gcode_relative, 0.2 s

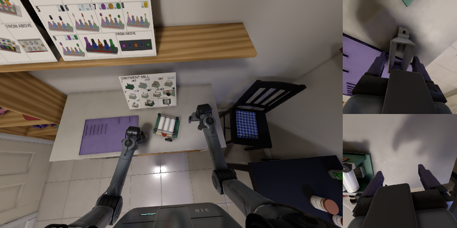R 467 -208 120, 0 0 -100, 0 -100 0, 94. L 378 233 47, 0 8 -100, -95 -31 -3, 70. Base. Camera 216 -3 943, 36 -2 -93, -6 -100 0

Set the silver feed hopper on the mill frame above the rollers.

T2 G91 G1 X0.1 Y0.3 Z-0.3 A0.0 B0.0 C0.0 S67.0
